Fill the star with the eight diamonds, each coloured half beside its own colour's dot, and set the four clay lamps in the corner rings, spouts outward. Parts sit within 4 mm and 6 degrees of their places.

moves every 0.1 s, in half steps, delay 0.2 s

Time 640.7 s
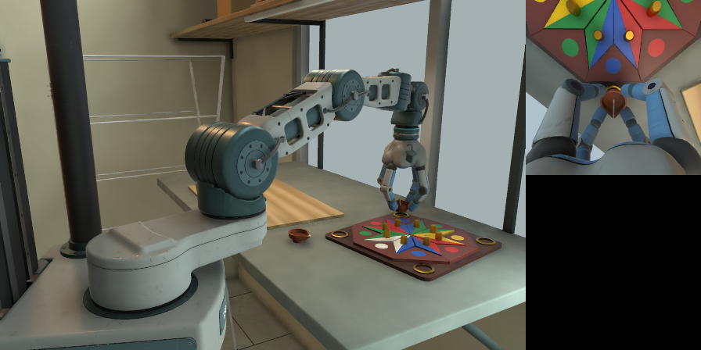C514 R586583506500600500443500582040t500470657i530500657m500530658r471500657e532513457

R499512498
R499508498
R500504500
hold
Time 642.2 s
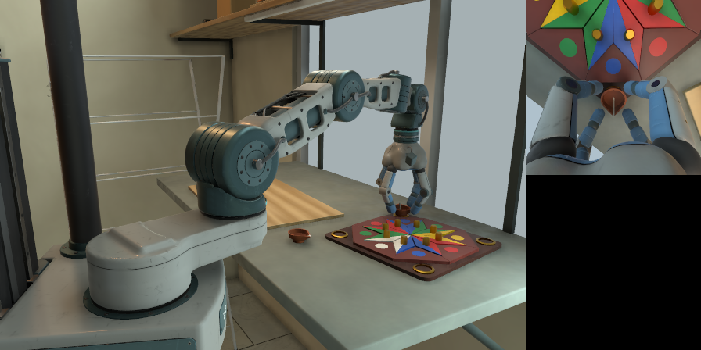C514 R586584506500600500444500583055t500463658i537500657m500537658r464500657e532514457

R499490498
R499478498
R490468495500502500500
R478464488500506500500
R455466476500514500500
R434474465500520500500
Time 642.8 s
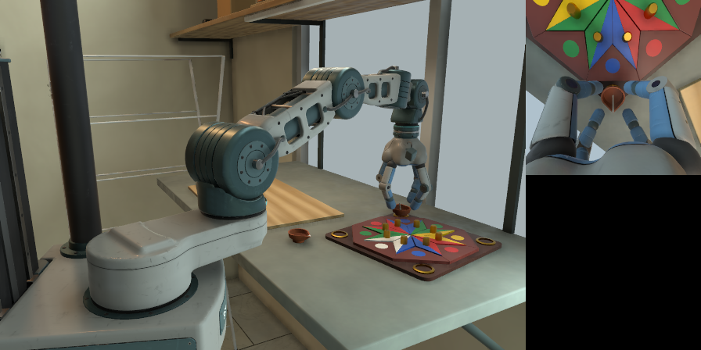C514 R585581505500600500444500583055t500463658i537500657m500537658r463500657e532511457

R409486455500524500500e429396464
R395496447498528501500
R387500443498530501500
R388500440498530501500
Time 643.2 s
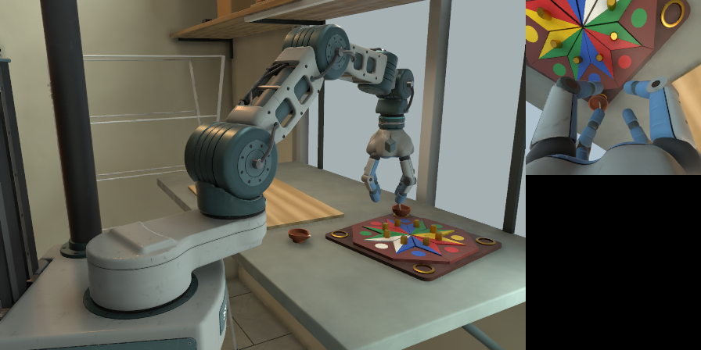C514 R572575499501600501455500590055t500463658i537500657m500537658r463500657e521492451

R388500440499530503500
R386502441498532504500
R387502443497532502500
R392502442497530502500
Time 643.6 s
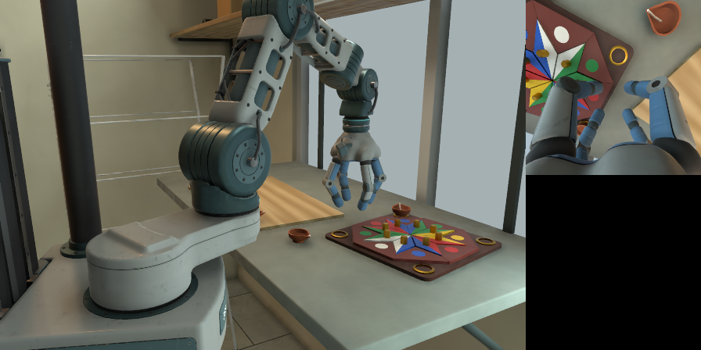C514 R549575488501600501476499597055t500463658i537500657m500537658r463500657e504476441

R403508449499526503500e428482460
R420514458499522503500
R442520470497516502500
R465524482497510502500
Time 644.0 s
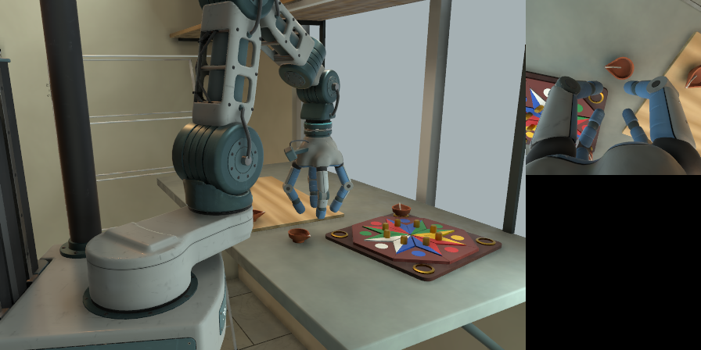C514 R527576476501600501498499600055t500463658i537500657m500537658r463500657e487470430

R485526491
R493522497
R500516500
R500508500
